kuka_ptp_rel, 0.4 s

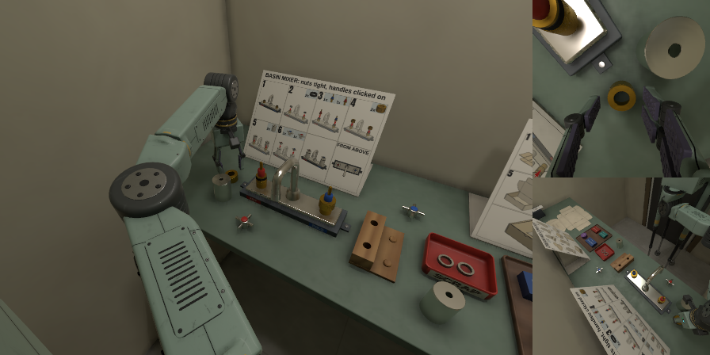R joints -72 98 87 56 85 97 141, 704 460 53, 0 0 -100, -81 58 0, 55. Torso joints 583. Base. Head 31 40. Camera 229 44 523, 66 40 -64, 52 -86 0

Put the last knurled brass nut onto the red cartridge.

PTP_REL {A1 -0.61, A2 -1.95, A3 1.03, A4 1.42, A5 0.97, A6 -2.07, A7 -0.92}
